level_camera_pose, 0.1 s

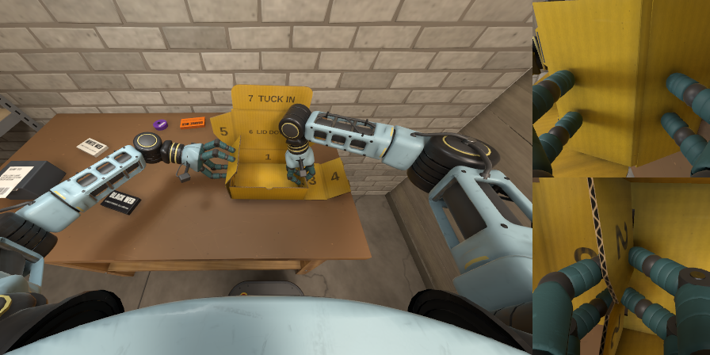R 121 499 349, 22 97 -7, -97 22 -5, 0, tips 19 -3 130, 19 12 132, -19 6 129, -19 -8 131. L -114 430 351, 95 31 1, -31 95 -1, 68, tips 19 41 126, 19 -43 129, -19 -41 126, -19 42 126. Base. Head 0 55. Camera 1401, 0 82 57, 100 0 0
R530625337522597493403522495000t500500500i500500500m500500500r500500500 L471607338595531501469595499068t500500500i500500500m500500500r500500500 B500500500 E500500

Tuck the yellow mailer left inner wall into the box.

Rt500510495i500486494m500488494r500516492 L472609338591540501460591499054t500493492i500508489m500506491r500492491 E499500
